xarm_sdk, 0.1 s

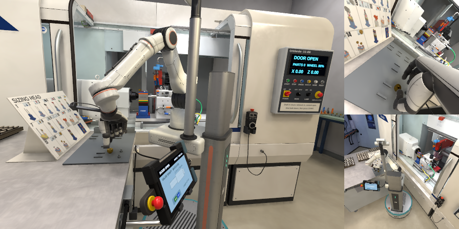R 218 423 968, 2 -2 -100, 62 -78 3, 22, tips 23 36 155, 24 97 156, 9 62 105, -14 57 94, -30 55 85. Base. Camera -393 911 1273, 49 -85 -20, -86 -51 4
arm.set_servo_cartesian([218.0, 423.4, 967.6, 178.3, -0.2, 38.4])
arm.set_gripper_position(139)
arm.move_thumb(23.4, 36.2, 154.8)
arm.move_index(24.0, 97.4, 156.5)
arm.move_middle(9.0, 62.1, 105.5)
arm.move_ring(-13.9, 56.8, 94.0)
arm.move_little(-30.0, 55.3, 84.7)
base.move(0.0, 0.0, 0.0)

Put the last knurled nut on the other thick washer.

arm.set_servo_cartesian([217.2, 420.3, 955.0, 178.3, -0.2, 38.4])
arm.set_gripper_position(138)
arm.move_thumb(22.9, 35.7, 154.9)
arm.move_index(24.1, 98.1, 156.6)
arm.move_middle(9.0, 62.1, 105.6)
arm.move_ring(-14.0, 56.8, 93.8)
arm.move_little(-30.5, 55.7, 84.4)
